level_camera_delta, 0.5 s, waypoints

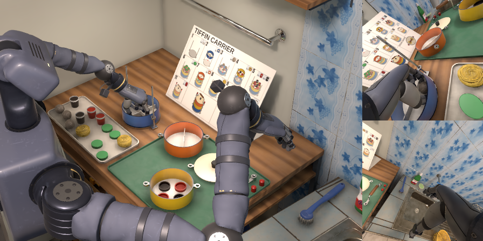R 193 940 1049, 0 100 0, 88 0 47, 96, tips 15 -12 123, 21 106 124, 4 106 125, -13 107 122, -28 104 102. L -172 1296 1629, 4 100 -1, -99 4 12, 21, tips 14 -22 124, 15 -73 125, 6 -45 63, -10 -43 56, -22 -41 51. Base. Camera 1332, -1 63 78, 100 1 0

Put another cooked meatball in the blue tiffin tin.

R500500500 L491459501500492501501t501502500i500500500m500501510r500503508l501502508
